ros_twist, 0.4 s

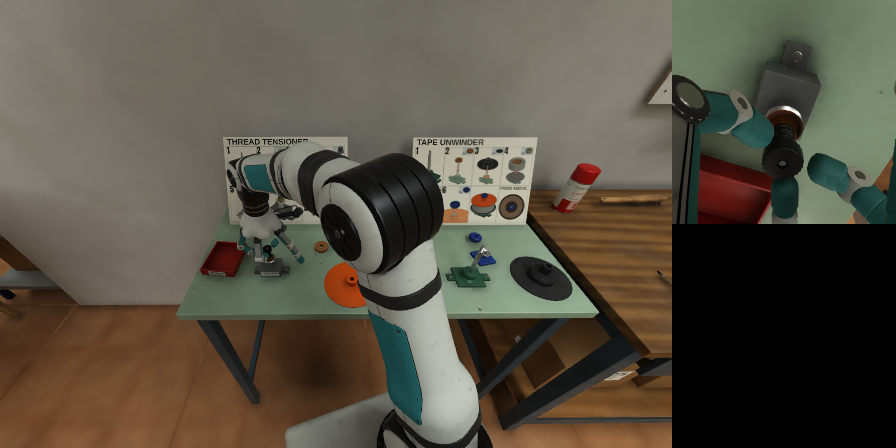R 573 193 87, 0 0 -100, -58 82 -1, 31, tips 0 -24 132, 97 -32 141, 14 19 133, -13 19 133, -97 -31 141. Base. Head -17 41. Camera 22 163 645, 72 -22 -66, -30 -96 0

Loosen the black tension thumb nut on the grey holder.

twist: {linear: {x: 0.001, y: 0.001, z: 0.000}, angular: {x: 0.01, y: -0.01, z: -1.99}}
gripper: {position: 0.031}
thumb: {thumb_x: 0.000, thumb_y: 0.000, thumb_z: 0.000}
index: {index_x: 0.020, index_y: -0.006, index_z: -0.017}
middle: {middle_x: 0.000, middle_y: 0.000, middle_z: 0.000}
ring: {ring_x: 0.000, ring_y: 0.000, ring_z: 0.000}
little: {little_x: -0.018, little_y: -0.006, little_z: -0.014}
cmd_vel: {linear: {x: 0.000, y: 0.000}, angular: {z: 0.000}}
head: {pan: 0.00, tilt: 0.00}
